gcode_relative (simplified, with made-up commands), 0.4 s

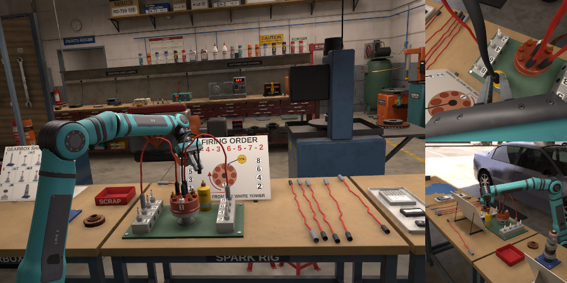R 711 -271 187, -33 -55 -77, -86 52 0, 15. Base. Camera -482 -851 598, 90 38 -22, 37 -92 -7

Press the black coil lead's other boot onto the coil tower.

G91 G1 X-3.6 Y-8.5 Z-12.3 A-0.4 B-0.1 C1.3 S0.0
